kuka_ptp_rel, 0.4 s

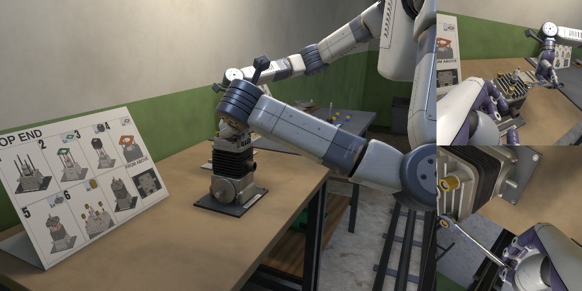R joints 53 35 -71 76 109 -96 63, 412 -108 204, -87 49 -6, 11 6 -99, 0, tips 15 39 124, 23 55 125, 6 54 125, -10 43 56, -22 42 51. L joints 2 30 2 110 89 -82 5, 411 161 252, -41 -71 -57, -86 50 0, 17, tips 17 -24 107, 17 -70 108, 6 -44 74, -10 -40 66, -22 -39 60. Torso joints 901. Base. Camera 269 975 469, 26 -92 -29, -96 -28 0

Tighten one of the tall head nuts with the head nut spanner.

R: PTP_REL {A1 -6.39, A2 8.74, A3 2.01, A4 14.41, A5 0.89, A6 14.99, A7 12.75}
R: GRIP(0.0)
L: PTP_REL {A1 -0.15, A2 -0.07, A3 -0.04, A4 0.02, A5 -0.11, A6 0.10, A7 -0.14}
L: GRIP(17.3)
SET_torso({t1 1.5})
